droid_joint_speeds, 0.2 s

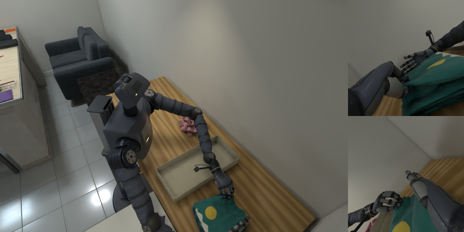R joints 32 34 -4 48 127 -82 -9, 587 -313 902, -17 99 4, 98 16 7, 28, tips 56 104 75, 27 144 97, 5 150 107, -18 145 97, -40 123 85. L joints 71 7 -96 77 -10 -15 87, 585 -220 884, 34 -54 -77, -41 65 -64, 4, tips 15 -34 126, 21 -51 126, 4 -53 126, -12 -52 122, -28 -53 109. Torso joints 643. Base. Camera 380 -677 1896, -11 71 -69, 99 15 0

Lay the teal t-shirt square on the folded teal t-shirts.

[0.00, 0.00, 0.00, 0.00, 0.00, 0.00, 0.00, 0.71, 0.000, 0.000, 0.000, 0.000, 0.000, 0.000, 0.000, 0.000, 0.000, 0.000, 0.000, 0.000, 0.000, 0.000, 0.000, 0.00, 0.01, 0.00, 0.02, 0.00, -0.01, 0.00, 1.00, 0.000, 0.011, 0.001, 0.002, -0.008, 0.001, 0.000, 0.007, 0.001, 0.000, 0.016, 0.000, 0.002, 0.006, 0.000, 0.000, 0.000, 0.000, 0.00]
